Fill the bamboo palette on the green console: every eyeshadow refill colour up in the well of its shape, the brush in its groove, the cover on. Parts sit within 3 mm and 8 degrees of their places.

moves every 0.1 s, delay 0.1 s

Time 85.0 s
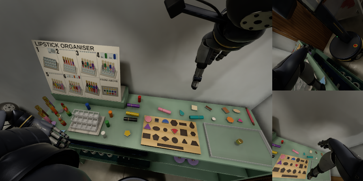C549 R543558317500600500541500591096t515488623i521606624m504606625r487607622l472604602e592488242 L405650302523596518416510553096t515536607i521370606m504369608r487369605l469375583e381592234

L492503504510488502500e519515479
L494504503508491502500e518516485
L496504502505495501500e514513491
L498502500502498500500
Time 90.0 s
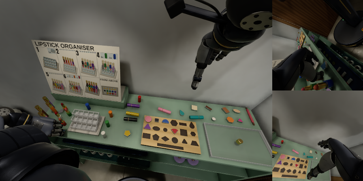C549 R543558317500600500541500591096t515488623i521606624m504606625r487607622l472604602e592488242 L402653313515591537407501537022t515479624i515427625m506456575r490460566l478461560e389603232

L500504500
hold
hold
hold
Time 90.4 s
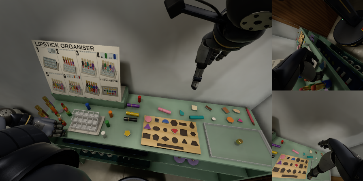C549 R543558317500600500541500591096t515488623i521606624m504606625r487607622l472604602e592488242 L402655313515591537407501537022t515479624i515427625m506456575r490460566l478461560e389603232

L500507499501499501500t500495500i500506500
L499512499
L499509500t500495500i500506500
Lt500496500i500506500
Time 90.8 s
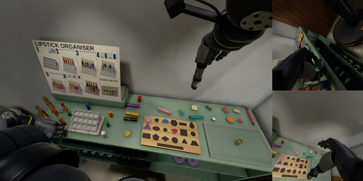C549 R543558317500600500541500591096t515488623i521606624m504606625r487607622l472604602e592488243 L402658313514591538407500536016t515475624i515432626m506456575r490460566l478461560e390604232

L500500500t500496500i500506500
Lt500496500i501506500
Lt500496500i501506500
Lt500498499i501504499
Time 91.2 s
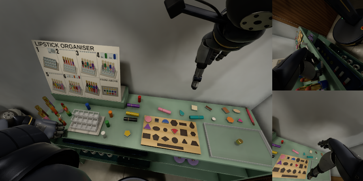C549 R543558317500600500541500591096t515488623i521606624m504606625r487607622l472604602e592488242 L402658313514591538407500536010t515472625i515437626m506456575r490460566l478461560e390604232

Lt500494498i501507497m500500497r500500498l501499498
Lr500500497
L501499500t501491498i501507498m500500497r500500497l501500497
L502491500m500500497r500500497l500500498
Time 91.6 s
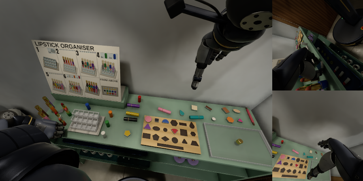C549 R543558317500600500541500591096t515488623i521606624m504606625r487607622l472604602e592488242 L402658313514591538407500536009t515472624i516439625m506456572r490460564l479460558e390604232

L505482499500501500500m500500497r500500497l500500498
L516476498500504500500t501493499m500500497r500500497l500500498
L527474498500506500500
L535478498500508500500m500500497r500499498l500499498
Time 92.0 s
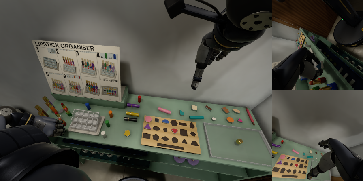C549 R543558317500600500541500591096t515488623i521606624m504606625r487607622l472604602e592488243 L407650313516591538408499539009t515471624i516439626m506456569r490460561l479460555e389603231

L541484497500510500500
L547490497500511499500
L552495497500512499500m500500499r500499499l500499499
L553498496500513500500
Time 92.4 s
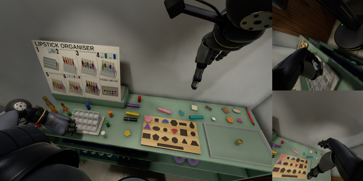C549 R543558317500600500541500591096t515488623i521606624m504606625r487607622l472604602e592488243 L426644311521591535415499553009t515471625i516439626m506456566r490459559l478459554e388603233

L553500496500513500500
L551500496500512499500
L548500496499511499500
L545500497499511499500
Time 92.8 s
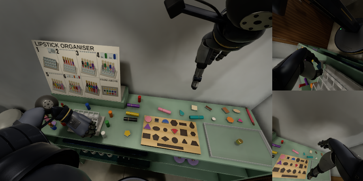C549 R543558317500600500541500591096t515488623i521606624m504606625r487607622l472604602e592488242 L450644309527591530426499568009t515471625i516439626m506456566r490458559l478459553e388606243

L543500497500510499500
L545500497500511499500
L549500497500512499500
L551500497500512500500e526520541
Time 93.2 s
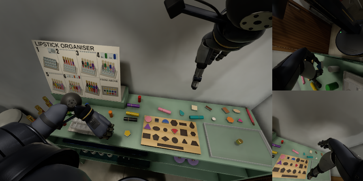C549 R543558317500600500541500591096t515488623i521606624m504606625r487607622l472604602e592488243 L470644308532591525439500579009t515471625i516439626m506456566r490458559l478459553e391611258

L553501497500512500500e535524539
L554501497500512499500e541523537
L554501496500513499500e546521534
L554501496500513499500e550518531
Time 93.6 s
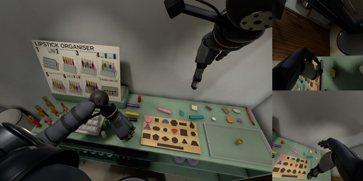C549 R543558317500600500541500591096t515488623i521606624m504606625r487607622l472604602e592488242 L493644306536591519455500589009t515471625i516439626m506456566r490458559l478459553e405620276

L553501497500512499500e552515528
L553502497500512500500e554511525
L553502496500513500500e555506522
L554502496500513499500
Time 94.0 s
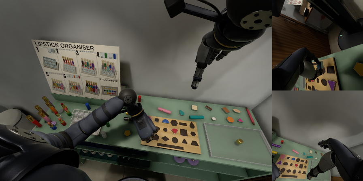C549 R543558317500600500541500591096t515488623i521606624m504606625r487607622l472604602e592488242 L517645304539592511473500596009t515471625i516439626m506456566r490458559l478459553e428627289

L554503496500512499500
L553503496500512500500e550492521
L553504496500512500500t502492498i500507498e545482528
L553505496500512499500e543474532
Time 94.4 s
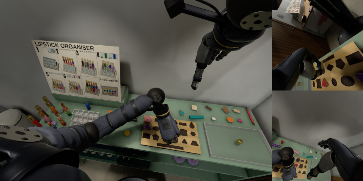C549 R543558317500600500541500591096t515488623i521606624m504606625r487607622l472604602e592488242 L541647303540592504492500600009t516471625i516439626m506456566r490458559l478459553e452625298

L552506497500512499500e546474524
L548507497500511499500e550479510
L543509497500510499500e547482501
L531510497500507499500e533484501
